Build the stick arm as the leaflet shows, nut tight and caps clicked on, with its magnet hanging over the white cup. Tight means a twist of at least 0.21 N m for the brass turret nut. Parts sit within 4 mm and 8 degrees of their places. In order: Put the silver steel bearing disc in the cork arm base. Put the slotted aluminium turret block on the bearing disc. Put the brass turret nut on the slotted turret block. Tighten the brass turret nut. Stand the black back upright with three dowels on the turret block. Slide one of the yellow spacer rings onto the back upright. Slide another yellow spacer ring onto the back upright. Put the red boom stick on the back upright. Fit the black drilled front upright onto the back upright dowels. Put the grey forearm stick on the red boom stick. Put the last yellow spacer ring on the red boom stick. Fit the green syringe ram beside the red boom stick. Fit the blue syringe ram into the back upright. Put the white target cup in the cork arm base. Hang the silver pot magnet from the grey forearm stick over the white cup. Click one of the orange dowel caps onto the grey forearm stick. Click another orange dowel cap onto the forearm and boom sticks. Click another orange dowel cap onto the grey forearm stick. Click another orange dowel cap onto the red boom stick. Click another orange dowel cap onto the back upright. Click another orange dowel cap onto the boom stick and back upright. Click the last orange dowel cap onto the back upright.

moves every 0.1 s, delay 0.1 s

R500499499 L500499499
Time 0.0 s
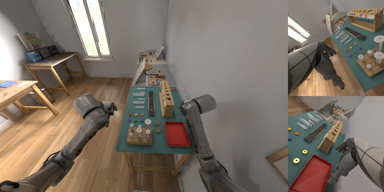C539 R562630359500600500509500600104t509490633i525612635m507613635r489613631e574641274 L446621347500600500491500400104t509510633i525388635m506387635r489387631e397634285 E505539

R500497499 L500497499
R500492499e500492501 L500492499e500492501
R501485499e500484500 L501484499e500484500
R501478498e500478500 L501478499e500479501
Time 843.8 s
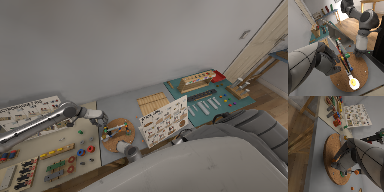C552 R460707292509590543403499523002t516537634i517563635m507549568r489547560e563645287 L424664315507598480406500466011t516463634i525436636m507436635r489435631e354588247 E476552

R501501496518497496500
R501502496518497496500
R500503496518496497500
R500503497517497497500
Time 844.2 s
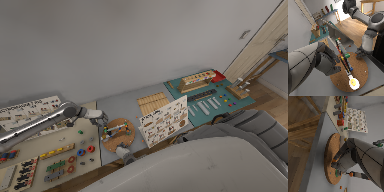C552 R460708291512575565402500518002t516537634i517563635m507549568r489547560e559647282 L424664315507598480406500466011t516463634i525436636m507436635r489435631e354588248 E476552

R500502497517497497500
R501502497516497498500t501509497e487501498
R501502497515497498500t501509497
R501502498513498498500t501509498
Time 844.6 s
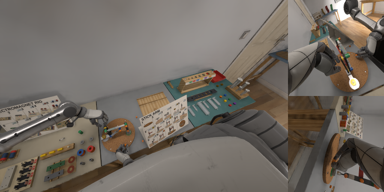C552 R460708291511556582401499514002t516537634i517563635m507549568r489547560e553648280 L424664315507598480406500466011t516463634i525436636m507436635r489435631e354588248 E476552

R501502498512498499500t501509498
R501502498511498499500t501509498i502490497
R501502498509498499500t501510497
R501503499505499499500t500510497
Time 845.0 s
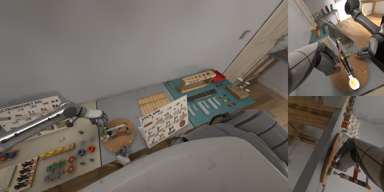C552 R459708290509539592401500510002t516537635i518562636m507549568r489547560e548649277 L424664315507598480406500466011t516463634i525436636m507436635r489435631e354588248 E476552

R501505500t500510497i501491497
R501505500t501509497
R501503499t501509497
Rt500509498
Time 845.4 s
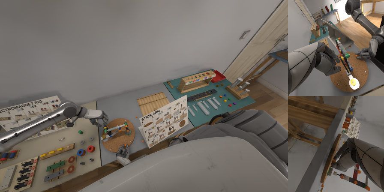C552 R459710290509537592401500510002t516537634i517562636m507549568r489547560e547649276 L424664315507598480406500466011t516463634i525436636m507436635r489435631e354588248 E476552

Rt500507498i501493498
Rt500503499i500498499
Rt500500499i500501500
Rt500499500
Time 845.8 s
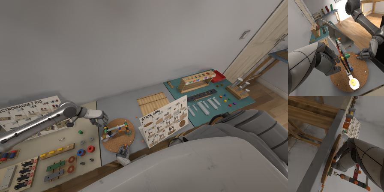C552 R459711290509538592401500510003t516536635i517563636m507549568r489547560e547649276 L424664315507598480406500466011t516463634i525436636m507436635r489435631e354588248 E476552

Ri500501500
Rt500499500
Rt500497500i500503500
Rt499494500i499507500m500499503r500498503
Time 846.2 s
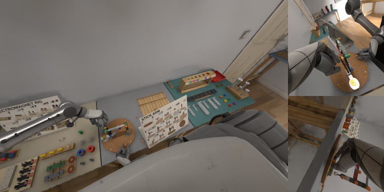C552 R459711290509538592401500510006t516535634i517564636m507549568r489547560e547649276 L424664315507598480406500466011t516463634i525436636m507436635r489435631e354588248 E476552

Rt499495500m500498505r500497507
Rm499499508r500497507
Rt500500499m499500505r500498507
Rt500501500m500500503r500499505
